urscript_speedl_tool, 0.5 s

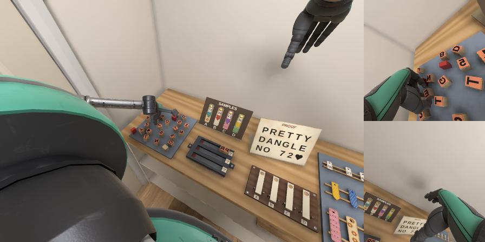R 281 164 376, 0 100 0, 60 0 80, 96, tips 15 -12 123, 21 106 124, 4 106 125, -13 107 122, -28 104 102. L -150 544 508, -23 97 3, -12 0 -99, 16, tips 15 -25 124, 15 -69 125, 6 -43 74, -10 -40 66, -22 -39 59. Base. Head 37 46. Camera 1389, -2 74 67, 100 3 0

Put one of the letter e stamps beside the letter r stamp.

speedl(in_tool([0.000, 0.000, 0.000, 0.00, 0.00, 0.00]), a=5) # right
rq_move(0) # right
set_thumb([0.000, 0.000, 0.000]) # right
set_index([0.000, 0.000, 0.000]) # right
set_middle([0.000, 0.000, 0.000]) # right
set_ring([0.000, 0.000, 0.000]) # right
set_little([0.000, 0.000, 0.000]) # right
speedl(in_tool([0.003, -0.001, 0.013, 0.00, 0.00, 0.00]), a=5) # left
rq_move(238) # left
set_thumb([0.000, -0.008, -0.001]) # left
set_index([0.001, 0.011, 0.000]) # left
set_middle([0.000, 0.000, 0.000]) # left
set_ring([0.000, 0.000, 0.000]) # left
set_little([0.000, 0.000, 0.000]) # left
set_base([0.000, 0.000, 0.000])
set_head([0.00, 0.00])
